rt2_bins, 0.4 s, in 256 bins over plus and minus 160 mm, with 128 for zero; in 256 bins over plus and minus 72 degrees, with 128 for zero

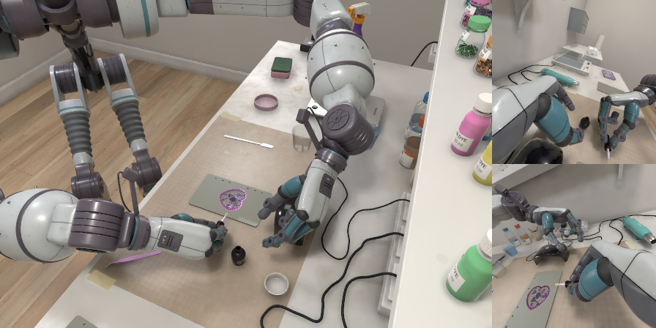R 734 213 38, -45 58 -67, 79 61 0, 0, tips 21 45 153, 24 69 155, 9 55 79. L 801 306 87, -19 -68 -71, -97 26 0, 29, tips 22 -24 153, 22 -92 155, 9 -54 93. Camera 1212 105 700, -67 25 -69, 35 94 0

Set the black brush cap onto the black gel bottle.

0 128 128 141 126 123 130 255 128 128 128 128 128 128 128 128 128 128 128 128 128 128 128 192 128 128 128 128 128 128 128 128 128
